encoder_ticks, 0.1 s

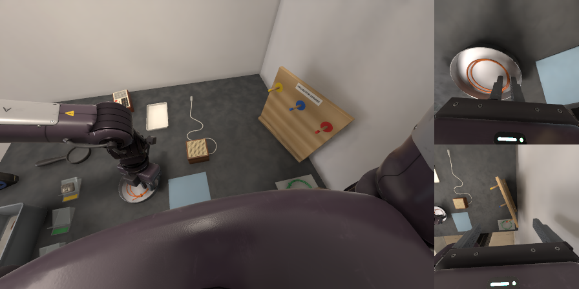R joints 161 -17 143 79 -79 115 69, 407 -347 1267, 0 0 -100, 0 -100 0, 110. L joints 118 38 -130 131 -68 15 145, 298 192 819, -23 13 -97, -50 -87 0, 16. Torso joints 634. Base. Camera 120 -14 1328, 49 -11 -86, -22 -98 0
3883,1852,3679,2950,1145,3358,2835,110,3391,2475,568,3536,1273,2223,3696,16,634,0,0,2048

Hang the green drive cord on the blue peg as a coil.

3883,1852,3679,2950,1145,3358,2835,110,3391,2475,568,3536,1273,2223,3696,16,634,0,0,2048
